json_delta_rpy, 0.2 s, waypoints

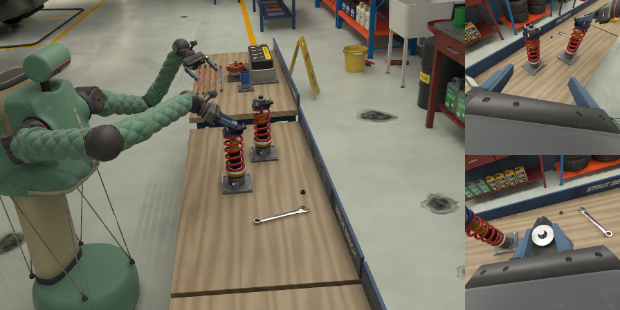R 838 113 1035, 82 23 -53, 28 -96 1, 39. L 587 526 1111, 74 -45 -50, -59 -79 -16, 110. Base. Camera 1389 -1640 1825, -27 85 -45, 96 27 -7

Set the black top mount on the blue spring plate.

{"right": {"position": {"x": -0.5, "y": 0.1, "z": -3.7}, "grip": 0.30}, "left": {"position": {"x": 0.0, "y": 0.2, "z": 0.0}}}
